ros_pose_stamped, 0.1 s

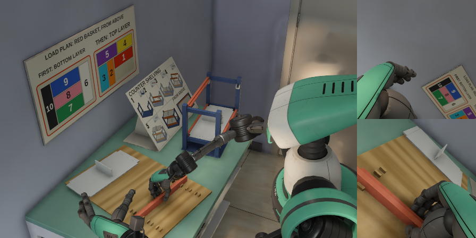R 510 -198 832, 0 -1 -100, 90 -43 1, 24, tips 15 28 124, 21 66 126, 4 66 126, -12 67 122, -27 69 109. L 572 186 1191, 17 -98 5, -98 -17 6, 96, tips 15 12 123, 21 -106 124, 4 -106 125, -13 -107 122, -28 -104 102. Base. Camera 314 899 1886, 9 -84 -54, -99 -10 -2
right_pose: {position: {x: 0.5096, y: -0.1984, z: 0.8319}, orientation: {x: 0.845, y: 0.535, z: 0.001, w: 0.004}}
right_gripper: {position: 0.0236}
right_thumb: {thumb_x: 0.0154, thumb_y: 0.0276, thumb_z: 0.1244}
right_index: {index_x: 0.0213, index_y: 0.0663, index_z: 0.1256}
right_middle: {middle_x: 0.0043, middle_y: 0.0661, middle_z: 0.1256}
right_ring: {ring_x: -0.0124, ring_y: 0.0668, ring_z: 0.1220}
right_little: {little_x: -0.0274, little_y: 0.0686, little_z: 0.1092}
left_pose: {position: {x: 0.5724, y: 0.1860, z: 1.1913}, orientation: {x: 0.541, y: -0.429, z: 0.538, w: 0.483}}
left_gripper: {position: 0.0960}
left_thumb: {thumb_x: 0.0151, thumb_y: 0.0120, thumb_z: 0.1231}
left_index: {index_x: 0.0211, index_y: -0.1056, index_z: 0.1242}
left_middle: {middle_x: 0.0040, middle_y: -0.1062, middle_z: 0.1253}
left_ring: {ring_x: -0.0126, ring_y: -0.1069, ring_z: 0.1215}
left_little: {little_x: -0.0281, little_y: -0.1044, little_z: 0.1022}
base: {forward: 0.0000, left: 0.0000, turn_left: 0.000}

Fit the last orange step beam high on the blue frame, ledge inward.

right_pose: {position: {x: 0.5085, y: -0.1978, z: 0.8295}, orientation: {x: 0.845, y: 0.535, z: 0.001, w: 0.004}}
right_gripper: {position: 0.0136}
right_thumb: {thumb_x: 0.0154, thumb_y: 0.0322, thumb_z: 0.1244}
right_index: {index_x: 0.0213, index_y: 0.0608, index_z: 0.1256}
right_middle: {middle_x: 0.0043, middle_y: 0.0607, middle_z: 0.1256}
right_ring: {ring_x: -0.0124, ring_y: 0.0616, ring_z: 0.1219}
right_little: {little_x: -0.0273, little_y: 0.0642, little_z: 0.1092}
left_pose: {position: {x: 0.5724, y: 0.1860, z: 1.1911}, orientation: {x: 0.541, y: -0.429, z: 0.538, w: 0.483}}
base: {forward: 0.0001, left: 0.0001, turn_left: 0.000}
